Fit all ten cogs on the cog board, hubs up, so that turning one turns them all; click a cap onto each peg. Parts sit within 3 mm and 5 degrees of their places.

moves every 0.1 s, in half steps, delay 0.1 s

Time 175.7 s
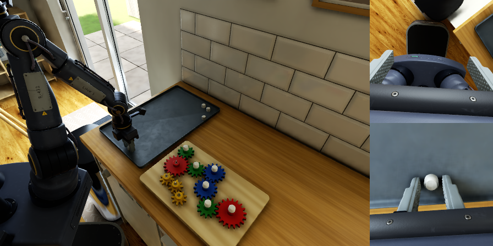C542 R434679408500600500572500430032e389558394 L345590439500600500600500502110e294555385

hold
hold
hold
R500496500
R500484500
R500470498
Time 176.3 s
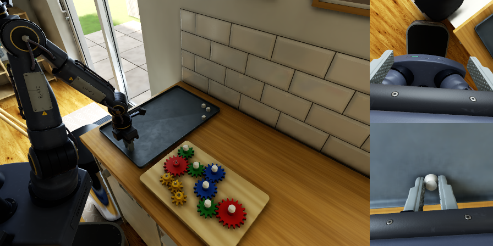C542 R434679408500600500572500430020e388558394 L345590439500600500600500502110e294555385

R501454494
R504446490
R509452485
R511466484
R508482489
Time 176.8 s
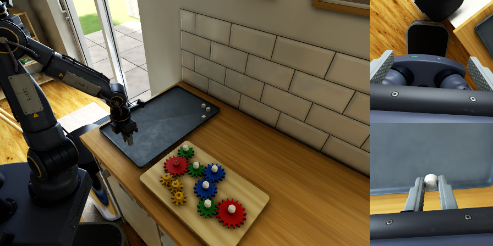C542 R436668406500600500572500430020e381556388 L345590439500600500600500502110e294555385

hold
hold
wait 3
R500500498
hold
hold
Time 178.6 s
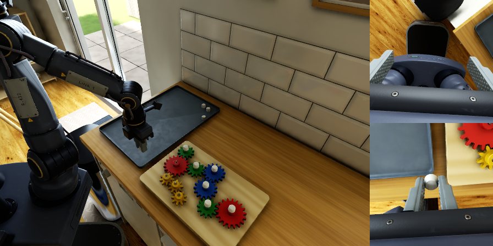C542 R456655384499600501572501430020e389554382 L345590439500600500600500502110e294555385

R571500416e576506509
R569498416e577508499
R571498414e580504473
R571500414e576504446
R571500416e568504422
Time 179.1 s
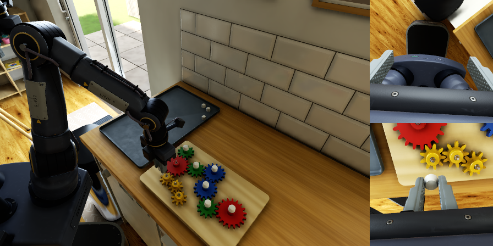C542 R477655360499600500572501430020e413555377 L345590439500600500600500502110e294555385

R561504427
R551512439
R528520466
R510524488
R500516498
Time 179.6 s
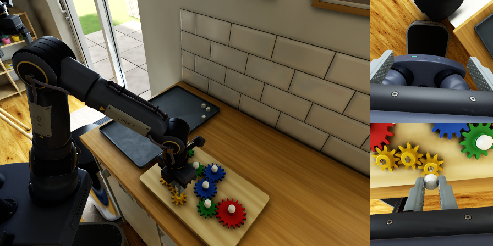C542 R488659347500600501572501430020e423556358 L345590439500600500600500501110e294555385

hold
R496498499
hold
R498500500
R496512499
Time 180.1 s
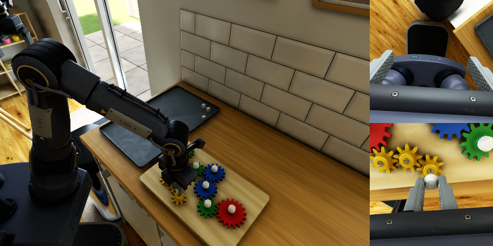C542 R488660347500600500572500430020e424557356 L345590439500600500600500502110e294555385

R496526501
R496528501
R498522500
R498518498
R498516498
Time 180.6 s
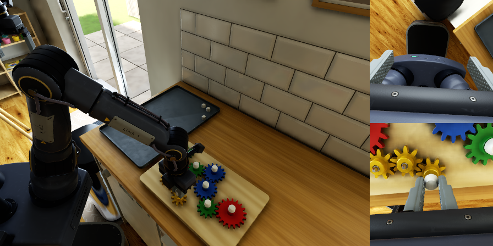C542 R487667348500600500572500430020e427559349 L345590439500600500600500501110e294555385

R498516500
R498516500
hold
hold
R496508499
hold
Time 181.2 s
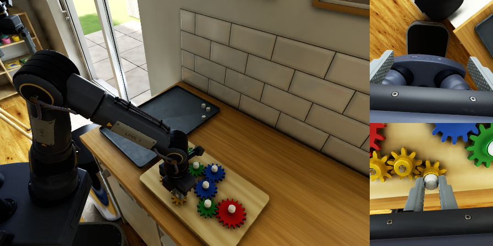C542 R488669348500600500572500430020e428560347 L345590439500600500600500502110e294555385

hold
R496502499
R496496499
R496494499
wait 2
R496494499500500500515
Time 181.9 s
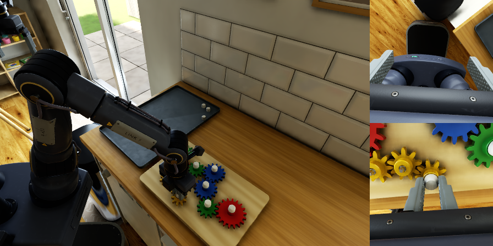C542 R488669348500600500572500430020e427559348 L345590439500600500600500501110e294555385

R496494499500500500512
hold
hold
R500490498
R500478500
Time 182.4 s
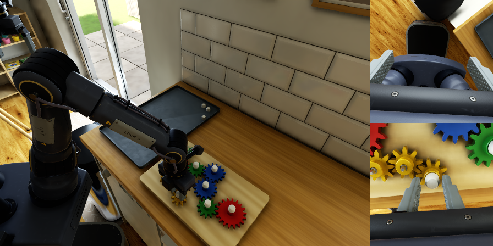C542 R487668348500600500572500430032e427559349 L345590439500600500600500502110e294555385

R496458510500506500500
R492442525500516500500
R490438551500524500500
R487450579500528500500e465490589
R488468599500528500500e468494568
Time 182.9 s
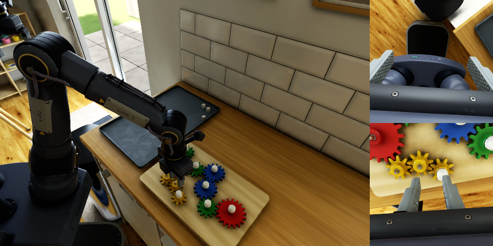C542 R486655358500600500560500420032e419555367 L345590439500600500600500502110e294555385

R488482608500530498500e476498545
R494492610500534498500e489500529
R498496609502534500500e503504519
R506496609502536500500e509510534
R513498608500538498500e507518566
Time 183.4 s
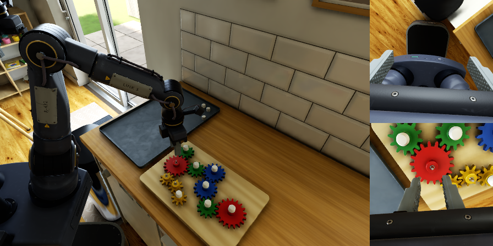C542 R485653385501600499536499407032e416555375 L345590439500600500600500501110e294555385

R516498610500538498500e505528592
R520498609502538498500e506536598
R527498606502538498500
R534498603502538498500
R540498602502538498500
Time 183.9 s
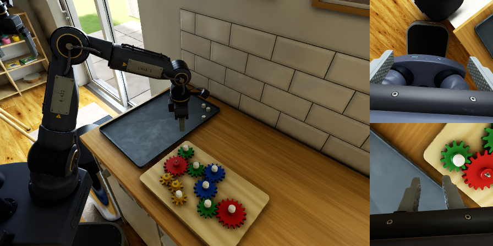C542 R491653414501600498502498400032e418564398 L345590440500600500600500502110e294555385

R544500603502538498500
R549504597500536498500
R553508594500536498500
R558520591502536498500
R558534581502534498500
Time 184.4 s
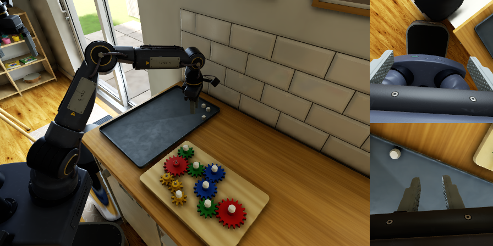C542 R505655443501600498465498406032e431587418 L345590439500600500600500501110e294555385

R550550567502532498500
R535562546502530498500
R520558526503528496500
R511542510501528496500
R502526502500520498500
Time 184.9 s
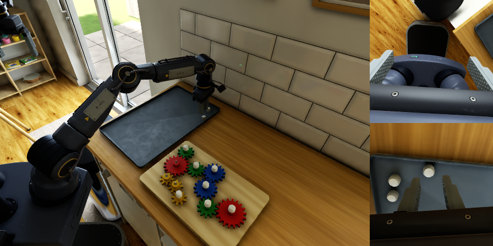C542 R514669455502600498442499418032e442603422 L345590439500600500600500501110e294555385

R500510498
R500500498502502498500
R498496498
hold
R498496498500500500500
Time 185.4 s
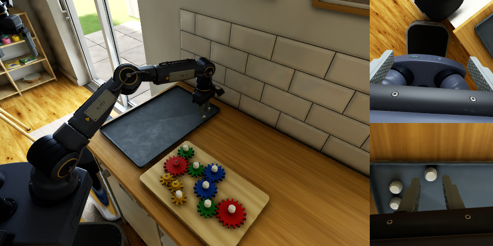C542 R514672455502600498437500422032e442605423 L345590439500600500600500502110e294555385

hold
hold
R498514498e501514506
R500530498e503524509
R500536498
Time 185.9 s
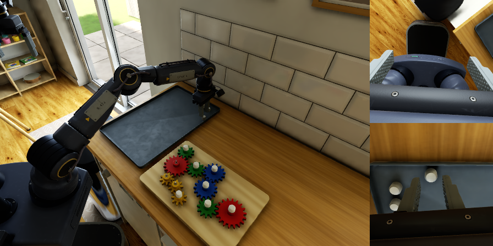C542 R514674455502600498437500422032e442606423 L345590439500600500600500502110e294555385

R500528498
R498518498
hold
R496500497
R496498497500500500468
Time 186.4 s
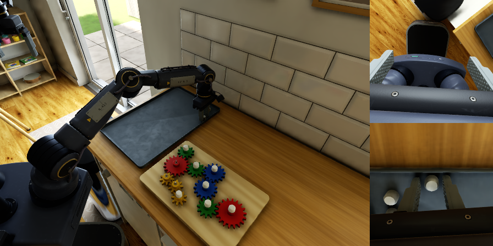C542 R514680455502600498437500422032e443610424 L345590439500600500600500501110e294555385

hold
hold
hold
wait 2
R498494498
R498484498
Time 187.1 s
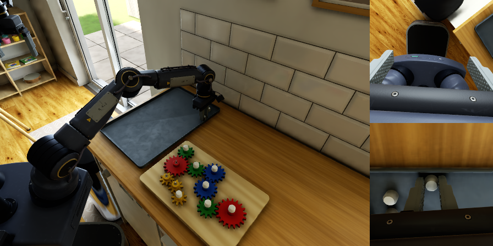C542 R514680455502600498437499422020e442610424 L345590439500600500600500502110e294555385

R498470498
R497454493
R494442489
R491448482
R489464482
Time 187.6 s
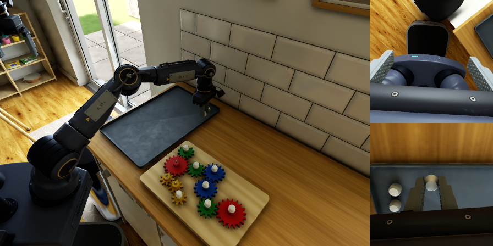C542 R514671454502600498437500422020e442605423 L345590439500600500600500502110e294555385

R494482489
R497492493
hold
hold
hold
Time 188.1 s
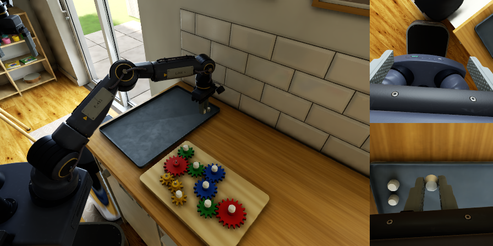C542 R513667452502600498437499422020e440601422 L345590439500600500600500502110e294555385

hold
R496496499
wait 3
R497482493500488500500
R494466487500474500500
R487456469500466500500
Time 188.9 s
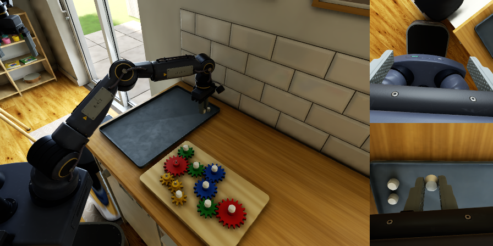C542 R513664451502600498442499419020e439599421 L345590439500600500600500502110e294555385

R479456454500466500500
R472462435500464500500e460438485
R468474426500464500500
R466482421500462500500
R465488417498462500500
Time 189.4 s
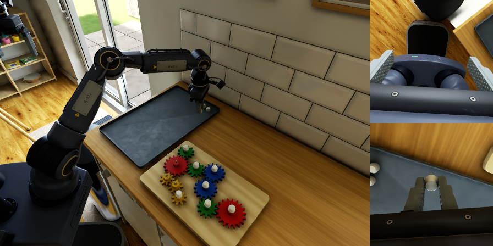C542 R507656437502600499471500404020e430582415 L345590439500600500600500502110e294555385

R465494419498462500500
R467496419498462500500
R467496419500462500500
R467496419500462500500e481456446
R465496419500462500500
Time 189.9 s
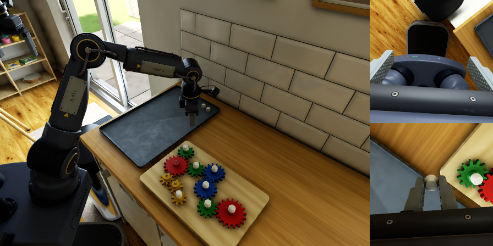C542 R499655418503600500503500400020e425570404 L345590439500600500600500502110e294555385

R464498421498462502500
R466498421498462502500
R467498419500462500500
R465498417500464500500
R465500419500464500500e488472399
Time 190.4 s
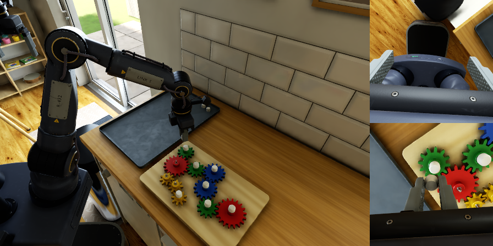C542 R490655395503600501540500409020e420558380 L345590439500600500600500502110e294555385

R469506432500464500500e490482423
R474516447500464500500e496492451
R485520469498466500500e508500455
R494520487498470500500e523506435
R499510496500482500500e520506451
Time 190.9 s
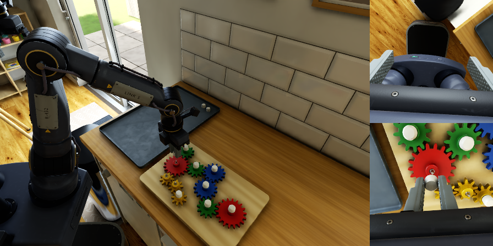C542 R484658382502600502565500424020e420555366 L345590439500600500600500502110e294555385

hold
R498498500
hold
hold
R496514497500498500500
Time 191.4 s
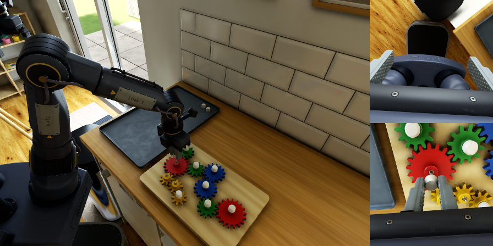C542 R484660381502600502571500430020e423556359 L345590439500600500600500502110e294555385

R496528497
R498530498
R500522498
R498518500
R496516499
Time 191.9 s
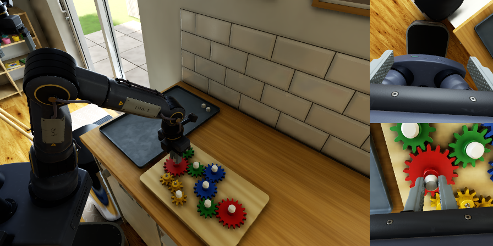C542 R484666381502600502572500430020e430560348 L345590439500600500600500501110e294555385

R498516500
R498516500
R498510498
hold
hold
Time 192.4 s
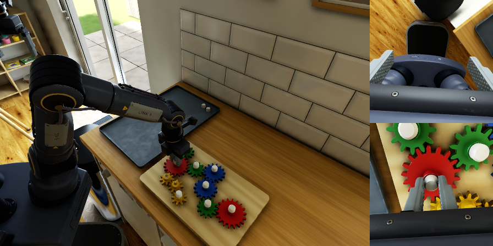C542 R484669381502600502572500431020e432562346 L345590439500600500600500501110e294555385

hold
R498502498
R496496497
R496494497
hold
hold
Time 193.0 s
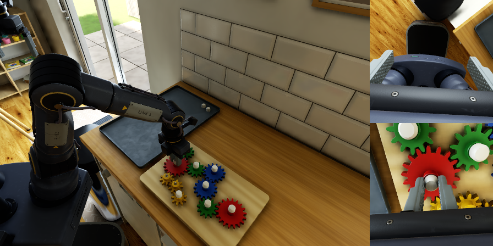C542 R484669381502600502572500431020e431561347 L345590439500600500600500502110e294555385

R496494497500502500515
R496494497500502500512
hold
hold
R500496500
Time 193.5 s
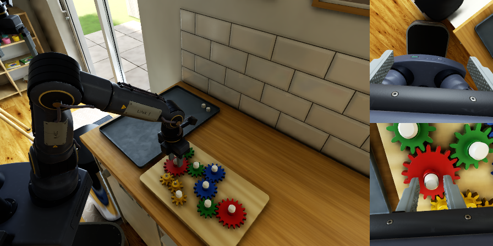C542 R484668381502600502571500430035e431561347 L345590439500600500600500502110e294555385

R500484500
R501470504500500500495
R508462526
R520464552502500498500
R532474576505500497500
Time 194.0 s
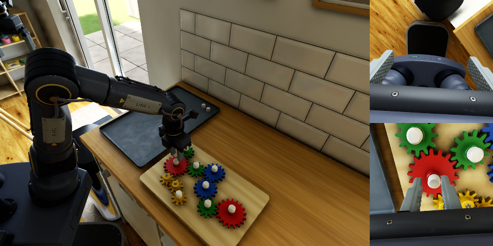C542 R487662387503600502571500430027e430560349 L345590439500600500600500502110e294555385

R538488591505502497500
R540494600505502495500
R540498602505502495500
R540498604507502493500
R538498602508504491500
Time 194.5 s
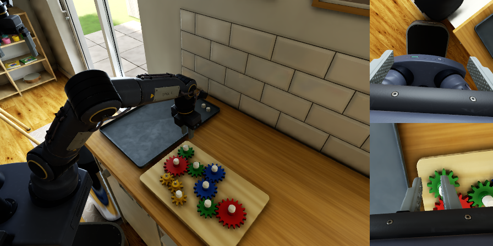C542 R497660413506600506570500429027e450574350 L345590439500600500600500501110e294555385

R540496602508504491500e552546553
R540496600508502491500
R541496604510502491500
R542496602510504491500
R542496602508504491500
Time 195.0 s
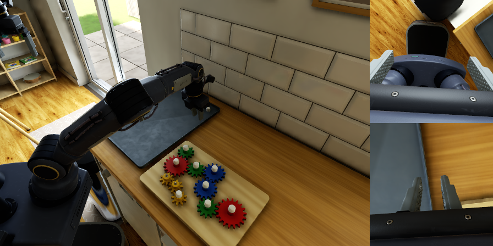C542 R508660441513598512568500426027e462587366 L345590439500600500600500502110e294555385

R542498602508502489500
R542504602508502491500e524576585
R541514596508502491500e520586584
R534530579507502493500e512578577
R525540559505502495500
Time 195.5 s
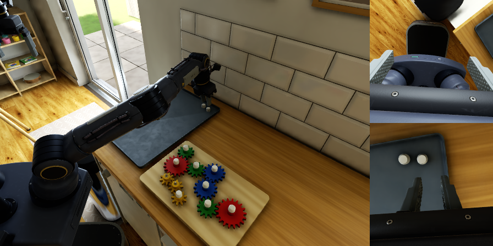C542 R518663464519597517566500425027e467603384 L345590440500600500600500502110e294555385

R515538533505502495500
R506530513
R502514500
hold
hold
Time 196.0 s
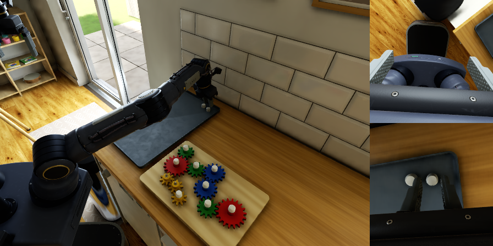C542 R521671471522596519565500424027e467612393 L345590439500600500600500501110e294555385

hold
R498514498
R499532496e509526493
R497538495e511530494
R498528498
R498516500
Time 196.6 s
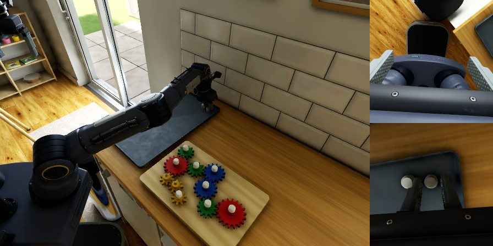C542 R521677471522596519565500424027e469616392 L345590439500600500600500502110e294555385

R498506498
hold
hold
R496496497500500500473
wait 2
R498498498
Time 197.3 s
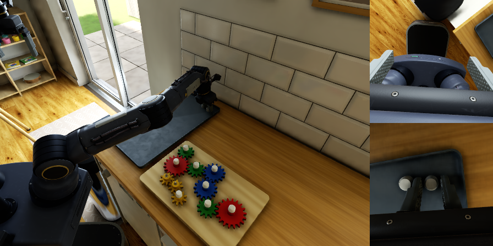C542 R521679471522596519565500424027e469617392 L345590439500600500600500502110e294555385

hold
hold
R498496498
R498484498
R498468498
R497450493
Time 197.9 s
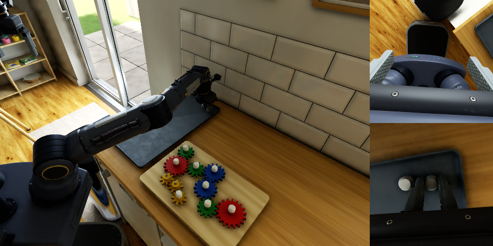C542 R521677471522596519565500424020e469616392 L345590439500600500600500502110e294555385

R494442489
R493450483
R493466481
R494480485
hold
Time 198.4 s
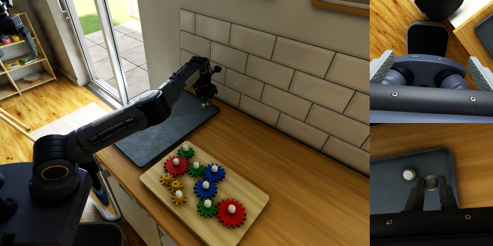C542 R520667468522596519565500424020e468610388 L345590439500600500600500502110e294555385

hold
hold
R495478491
R493460481
R485450455
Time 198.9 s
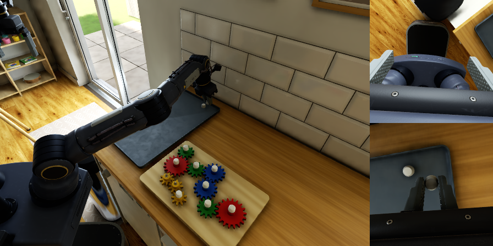C542 R520663467522596519565500424020e468609387 L345590440500600500600500502110e294555385

R475456431500498500500
R469464408
R464476397
R461488390500498502500
R461496390500496502500
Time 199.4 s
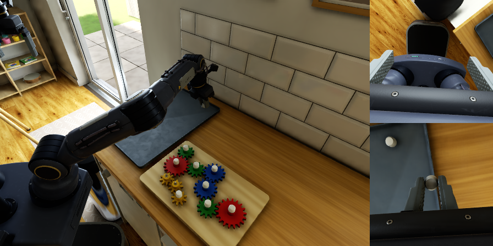C542 R513655446523595519566500425020e467595367 L345590439500600500600500501110e294555385

R461498390
R462498388500496502500
R463498391
R464498389500496500500
R461498390
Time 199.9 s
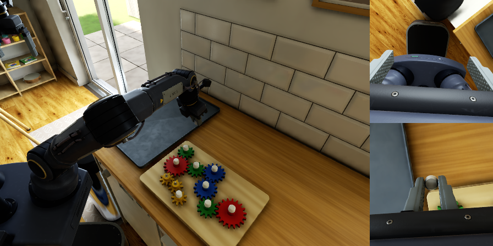C542 R504654418521596520568500427020e455581342 L345590439500600500600500502110e294555385

R462500388500498500500
R463500393500496502500
R463500391
R465498393500498500500
R464498389500498500500e432522412
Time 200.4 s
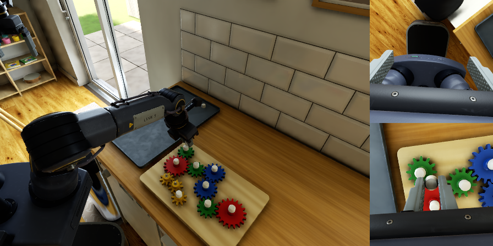C542 R494655387521596521570500429020e434576317 L345590439500600500600500502110e294555385

R464498389e432532412
R465500395500498500500e430534423
R469506408e435530441
R472514422
R484520453500498502500
